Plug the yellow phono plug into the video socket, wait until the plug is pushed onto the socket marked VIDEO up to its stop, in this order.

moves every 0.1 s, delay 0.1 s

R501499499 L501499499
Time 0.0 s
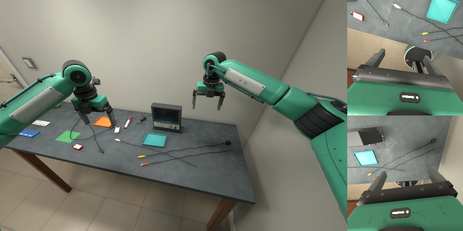C538 R539591380499600500599501489110e604557316 L422591351500600500599500490110e358575296

L503500499501498500500
L507502500502494500500e502498503
L511505501503490500500e501495503
L515507502504487500500e503494505
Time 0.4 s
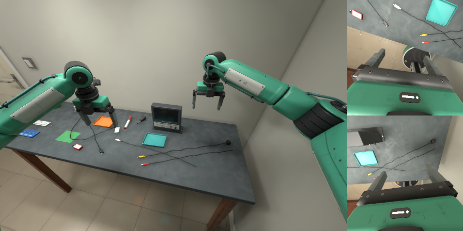C538 R539591380500600499599500489110e604557316 L424592352500600503600500498110e358573297

R501499498 L518509503504485500500e503494506
L519511503505484500500e507493509
L520512503505483501500e508494511
L521512503505483501500e510497513
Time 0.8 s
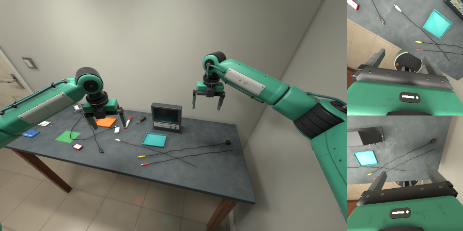C538 R539591380500600499599500489110e604557316 L433598354497599510597500526110e360571300

L521513504505483501500e513504515
L521514504505483502496e515506517
L520514503505483502500e516504517
L520514503505483502491e516498517
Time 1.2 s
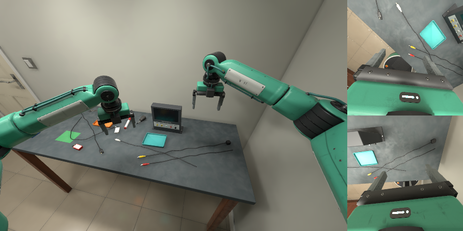C538 R539591380500600499599500489110e604557316 L441604356492599515588500548106e365572306

L520515503504483503500e517499518
L520515503504482503489e519500519
L519516502504483503500e519498518
L518516502504483503487e521495518
